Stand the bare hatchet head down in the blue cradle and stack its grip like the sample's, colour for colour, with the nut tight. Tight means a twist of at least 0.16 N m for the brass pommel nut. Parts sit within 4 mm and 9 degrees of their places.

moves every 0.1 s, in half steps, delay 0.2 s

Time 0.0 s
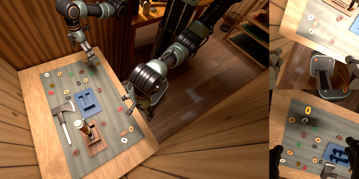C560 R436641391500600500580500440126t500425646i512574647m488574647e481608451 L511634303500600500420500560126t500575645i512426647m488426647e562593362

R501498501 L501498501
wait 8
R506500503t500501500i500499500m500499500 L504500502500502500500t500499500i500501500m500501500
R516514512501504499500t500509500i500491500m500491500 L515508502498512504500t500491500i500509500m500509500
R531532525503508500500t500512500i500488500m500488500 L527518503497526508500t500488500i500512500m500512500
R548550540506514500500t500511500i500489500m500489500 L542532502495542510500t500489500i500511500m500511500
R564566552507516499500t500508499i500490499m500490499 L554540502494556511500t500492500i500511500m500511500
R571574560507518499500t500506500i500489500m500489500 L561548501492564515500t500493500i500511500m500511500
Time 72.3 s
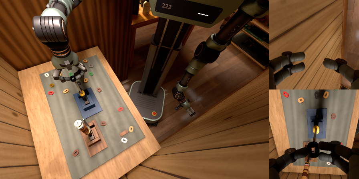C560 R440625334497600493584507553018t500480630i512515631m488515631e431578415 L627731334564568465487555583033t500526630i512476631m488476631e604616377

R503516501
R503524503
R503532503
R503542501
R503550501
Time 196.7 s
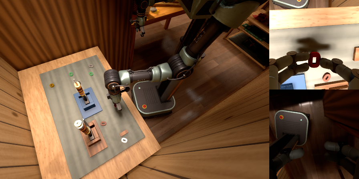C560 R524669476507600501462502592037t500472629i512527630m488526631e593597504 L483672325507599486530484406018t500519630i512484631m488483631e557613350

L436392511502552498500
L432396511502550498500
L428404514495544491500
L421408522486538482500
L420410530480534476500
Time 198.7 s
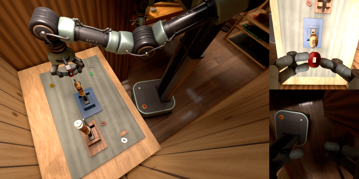C560 R524669476507600501462502592037t500472629i512527630m488526631e593597504 L437623338496600498414496450018t500519630i512484630m488484631e515585350

L512506485502498502500
L514510479504498504500
L514512479504498504500
L512512485
L507512493
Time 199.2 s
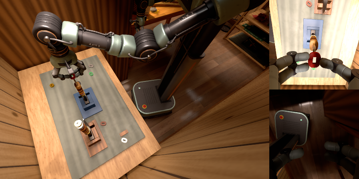C560 R524669476507600501462502592037t500472629i512527630m488526631e593597504 L438624335495600500414496449018t500519630i512484630m488484631e517587348

L504514498
L502514500i500503499
L502520500
L502528500
L502534498
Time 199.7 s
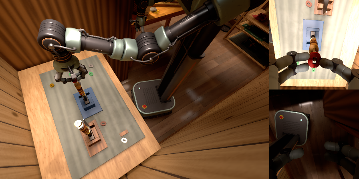C560 R524669476507600501462502592037t500472629i512527630m488526631e593597504 L439628334494600500414495449018t500519630i512484630m488484631e519589347

L504534498
L504528500
L502518500
L502510500
L502504500
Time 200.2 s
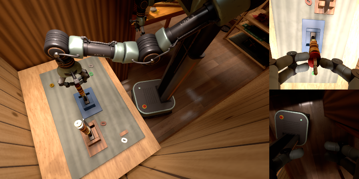C560 R524669476507600501462502592037t500472629i512527630m488526631e593597504 L439637334495600500414495449018t500519630i512484631m488483631e520591347

hold
hold
hold
L502496500t500497499i500502500m500503499
L502488500t500500499i500501500m500501500
L504470496500498502500t500502500i500498500m500498500
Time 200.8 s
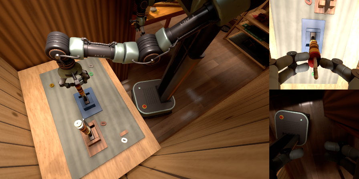C560 R524669476507600501462502592037t500472629i512527630m488526631e593597504 L439638334494600500414495449018t500519630i512484631m488483631e520591347

L509456487502492502500t500503500i500497500m500497500
L528472465504474504500t500505500i500494500m500494500
L546506443504458504500t500506500i500493500m500493500
L561548436502450504500t500504500
L563576438500448502500
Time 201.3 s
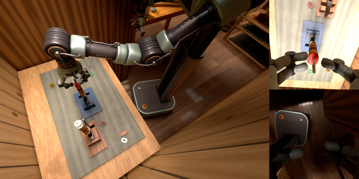C560 R524669476507600501462502592037t500472629i512527630m488526631e593597504 L443632329492600501422494438026t500523630i512480631m488480631e522592345

L562596444496448500500
L558602448494450499500
L554606449494450501500
L548604449494452503500
L542602448496454504500
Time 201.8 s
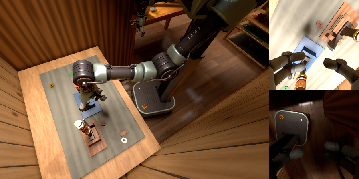C560 R524669476507600501462502592037t500472629i512527630m488526631e593597504 L458654314492600495457492410033t500526630i512476631m488475631e538603337

L536596450500456504500
L527586459502462502500
L517570472502474502500
L510552485500486502500
L507538493500492500500
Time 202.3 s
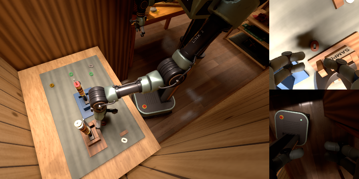C560 R524669476507600501462502592037t500472629i512527630m488526631e593597504 L467679302493599491494490401033t500526630i512476631m488475631e545605332

L502518498
hold
hold
hold
hold
hold
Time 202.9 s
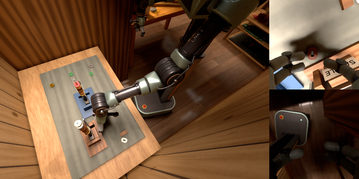C560 R524669476507600501462502592037t500472629i512527630m488526631e593597504 L467686300493599490499490400033t500526630i512476631m488475631e543603331

hold
L500496502
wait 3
L502512500500502502500
L502528500
L502534500
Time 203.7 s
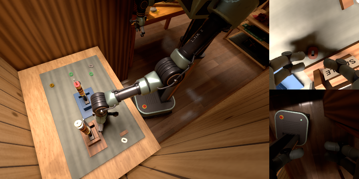C560 R524669476507600501462502592037t500472629i512527630m488526631e593597504 L467686300493599490499490400033t500526630i512476631m488475631e542603331

L500528500
L502520502
L502512502
L502506500
hold
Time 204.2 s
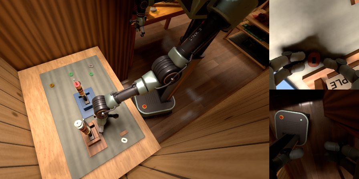C560 R524669476507600501462502592037t500472629i512527630m488526631e593597504 L467694300493599490498490400033t500526630i512476631m488475631e539601332

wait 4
L502500498
hold
hold
Lt500494500i500504500m500504500
Lt500493500i500511500m500510500
Lm500505500
Li500505500m500505500
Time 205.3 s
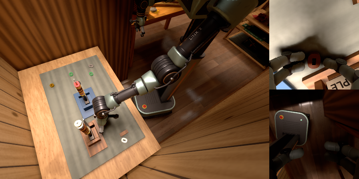C560 R524669476507600501462502592037t500472629i512527630m488526631e593597504 L467694300492599490498490400032t500525630i512476630m488476631e538601332

Lt500503500i500499500m500501500
Lt500496496i500505497m500506497
Lt500488492i500510494m500511494
Lt500483489i500514492m500514492
Lt500485491
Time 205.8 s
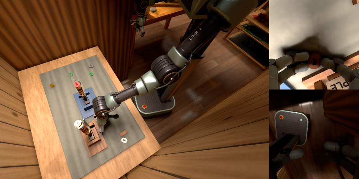C560 R524669476507600501462502592037t500472629i512527630m488526631e593597504 L467694300493599490498490400021t500521629i512483630m488483631e538601331

L502496500t500483491i500516493m500515493
L500490500i500515493
L500474500500502500500t500484491
L498456502500504500500t500485492i500514493m500513493
L495432510498508500500t500487492i500512493m500512493
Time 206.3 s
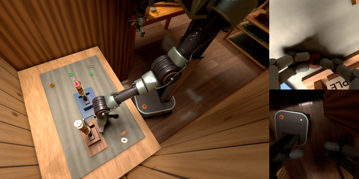C560 R524669476507600501462502592037t500472629i512527630m488526631e593597504 L467694300492599490498490400018t500519629i512484631m488484631e538601331

L492410521496514500500t500488493i500511494m500511494
L486392535496522498500t500489494m500510495
L481384542496530498500i500510495
L471376545498536500500t500490495m500509495
L465376545502540502500i500509495
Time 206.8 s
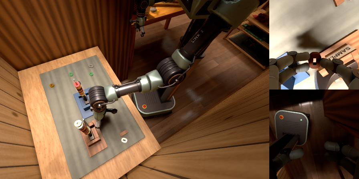C560 R524669476507600501462502592037t500472629i512527630m488526631e593597504 L465675304492599489488488401018t500520629i512484631m488484631e545605333

L457372544504542504500
L455372543504542504500t500490495m500508496
L453372545502540502500
L453378547502540502500
L447390559500544500500
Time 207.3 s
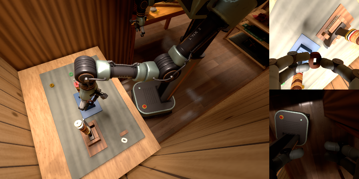C560 R524669476507600501462502592037t500472629i512527630m488526631e593597504 L455643315486599493455488412018t500520630i512485630m488484631e539603337

L444412568500546498500
L446448575498546496500
L455484568498542496500
L471514549500532496500
L485524525500522498500
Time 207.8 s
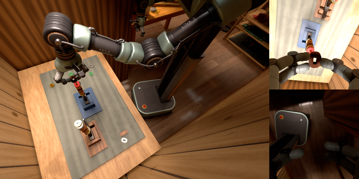C560 R524669476507600501462502592037t500472629i512527630m488526631e593597504 L441619331485599499425488435018t500520630i512485630m488484631e522592346

L497520508500512500500t500491494i500507496
hold
hold
hold
L509504491502498500500
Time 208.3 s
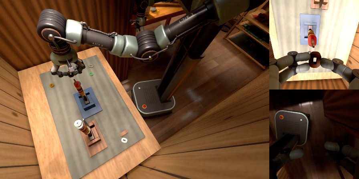C560 R524669476507600501462502592037t500472629i512527630m488526631e593597504 L437623338488599501414490450018t500520630i512485630m488484631e519589350

L514508481504498500500
L516510478506500499500
L514510481
L509512489502500500500
L504512496
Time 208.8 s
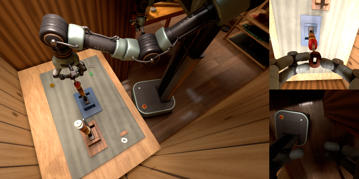C560 R524669476507600501462502592037t500472629i512527630m488526631e593597504 L438624335488599503414491449018t500520630i512485630m488484631e520591347

L502512500
L502516500
L502526500
L502532500
L502530500
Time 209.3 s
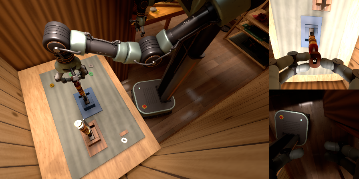C560 R524669476507600501462502592037t500472629i512527630m488526631e593597504 L439628334488599504414492449018t500520630i512485630m488484631e522592346

L502524500
L502518500
L502512500
hold
hold
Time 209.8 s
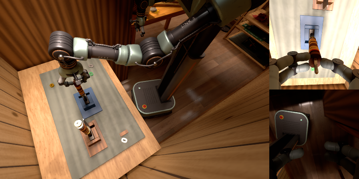C560 R524669476507600501462502592037t500472629i512527630m488526631e593597504 L439635334488599504414492449018t500520630i512485630m488484631e523593346

Lt500492496i500506498m500506498
L502498500t500497498i500502499m500502499
L502496500t500501500i500499500m500499500
L504488498500496500500t500503500i500498500m500498500
L511466487500482498500t500504500i500496500m500496500
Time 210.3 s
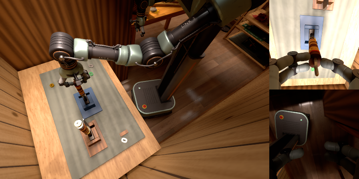C560 R524669476507600501462502592037t500472629i512527630m488526631e593597504 L439636334488599504414492449018t500520630i512485630m488484631e523593346

L523450474498466496500t500507500i500492500m500492500
L536460462497444494500t500513501i500485501m500485501
L545482455497428492500t500514507i500478512m500478512
L547502453497418494500t500520515i500477516m500477515
L545510455496416496500
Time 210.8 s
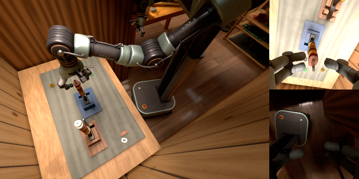C560 R524669476507600501462502592037t500472629i512527630m488526631e593597504 L445628328490600500433493426040t500530630i512474631m488473632e524594344

L544516461498416498500t500509508i500492506m500492506
L540516464498416502500m500498502
L538518468498416504500
L535520472498416504500
L531520475499418506500
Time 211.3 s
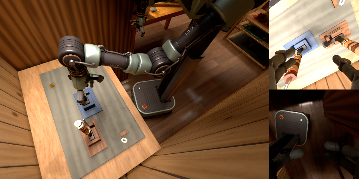C560 R524669476507600501462502592037t500472629i512527630m488526631e593597504 L455632317495600493501493400078t500548646i512453647m488453646e531599339

L528520479499416508500
L526522479501416510500t500501500
L524522482501418512500
L524524482503418512500
L522522482502418514500
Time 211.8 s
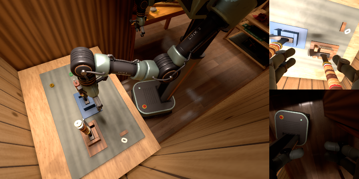C560 R524669476507600501462502592037t500472629i512527630m488526631e593597504 L463638311495599489569495427078t500548645i512453647m488453646e539602335

L522524480504418515500
L522528480504418515500
L522528478504418517500
L522530478506420517500
L525532475506418519500
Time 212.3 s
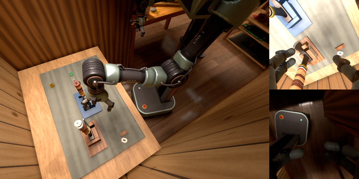C560 R524669476507600501462502592037t500472629i512527630m488526631e593597504 L468645306492599488599507492078t500548645i512453647m488453646e547606331

L525534471506418519500
L526532469508422519500
L528532467510420519500
L528532467510420519500
L528534467510420519500
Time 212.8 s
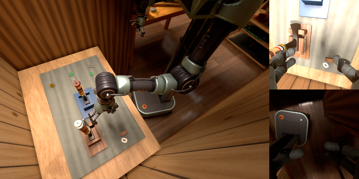C560 R524669476507600501462502592037t500472629i512527630m488526631e593597504 L474653299486598486578520559078t500548645i512453647m488453646e558607326

L526530469510420519500
L524528468512420519500
L521526470512420517500
L521526472514420516500
L519524476514420516500
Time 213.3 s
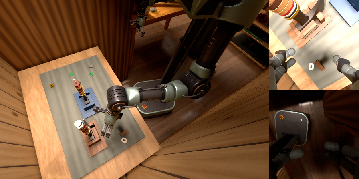C560 R524669476507600501462502592037t500472629i512527630m488526631e593597504 L480662290480597483515520597078t500548645i512453647m488453646e567607320

L519524474514418516500
L517524476514418516500
L516526478514418516500
L515526477514420516500
L516528480513422513500
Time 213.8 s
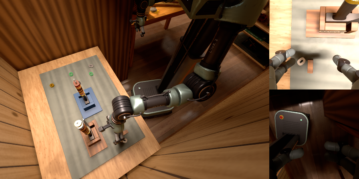C560 R524669476507600501462502592037t500472629i512527630m488526631e593597504 L484669283480596481445505583078t500548645i512453647m488453646e571606317

L514530481511430511500
L509530487509444511500
L509532491507458509500
L508532497506472505500
L504520498502488502500
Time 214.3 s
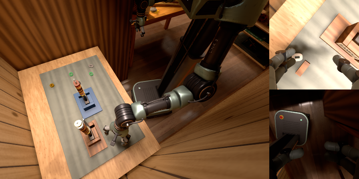C560 R524669476507600501462502592037t500472629i512527630m488526631e593597504 L487677278482596480407490536078t500548645i512453647m488453646e571606317

hold
L502498500500500500500
L502498502
L502500502
L500514502
L498530502
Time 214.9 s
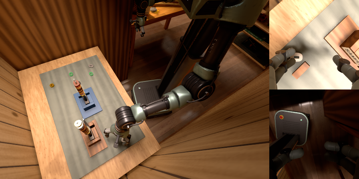C560 R524669476507600501462502592037t500472629i512527630m488526631e593597504 L488681278482596480405488528078t500548645i512453647m488453646e570606317

L498532504
L498524502
L502516500
L504510500
L506504501
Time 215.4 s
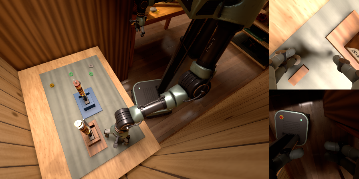C560 R524669476507600501462502592037t500472629i512527630m488526631e593597504 L487688278482596480405488528078t500548645i512453647m488453646e567607320

L510504501
L516504502
L522504502m500498501
L530504501
L536502502m500496501
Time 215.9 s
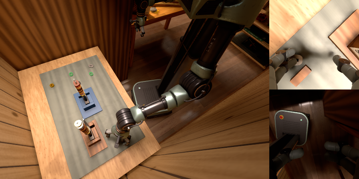C560 R524669476507600501462502592037t500472629i512527630m488526631e593597504 L489688278482596480405489528077t500548645i512453647m488456646e568607320

L538504502m500494501
L534502502
L522498500m500494500
L512492499m500494500
L504476500m500495500
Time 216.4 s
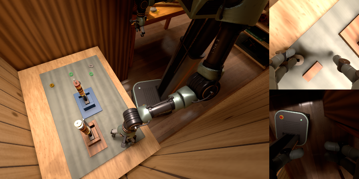C560 R524669476507600501462502592037t500472629i512527630m488526631e593597504 L496688278483596480405489528077t500548645i512453647m488455647e576607318

L502462500m500499500
L502464500m500502500
L502474500m500503500
L500486502
hold
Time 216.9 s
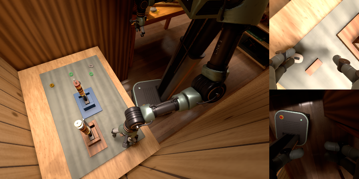C560 R524669476507600501462502592037t500472629i512527630m488526631e593597504 L497682278482596480405488528079t500548645i512453647m488451647e580605315

hold
hold
L506498501498516498500t500497500i500504499m500503500
L508498499499532494500t500491493i500512488m500511489
L512498499499550490500t500489489i500512487m500511488
L514498498500564486500t500490488i500511487m500512486
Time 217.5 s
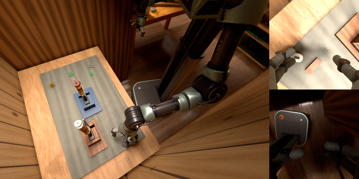C560 R524669476507600501462502592037t500472629i512527630m488526631e593597504 L497681278482596480406489532078t500548645i512454647m488453647e581605315

L516498498500574486500t500490490i500510493m500511492
L516498498500580486500t500492494i500509497m500510496
L518500500500580486500i500502498m500503498
L518500500500580486500t500497499i500503499m500504499
L518498498500580486500t500497500
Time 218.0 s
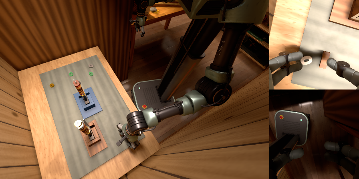C560 R524669476507600501462502592037t500472629i512527630m488526631e593597504 L501681278485598489438499578042t500531631i512472631m488472632e582602311

L518500498500582486500t500505504i500503499m500503499
L516500500500580486500t500497500i500501500m500501500
L514502500499576488500
L512506501501568488500
L512516501501558490500
